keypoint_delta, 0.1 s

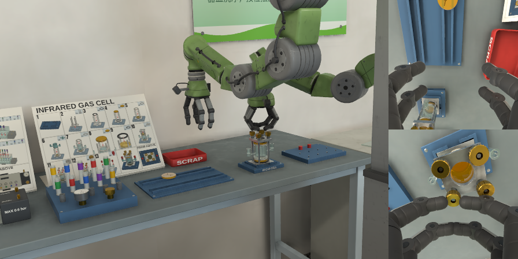R 224 338 1489, -2 99 14, -99 0 -14, 12, tips 19 -13 132, 18 15 131, -18 5 130, -18 -5 130. L 1 288 1420, 0 100 0, -45 0 89, 74, tips 19 45 146, 18 -45 147, -18 -45 146, -18 45 146. Base. Camera 467, -1 21 98, 100 5 0

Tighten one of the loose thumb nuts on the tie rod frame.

R500501499489501497514501501t500520485i500472479m500475478r500526478 L500500500498500504502500496t500500500i500500500m500500500r500501500 B500500500
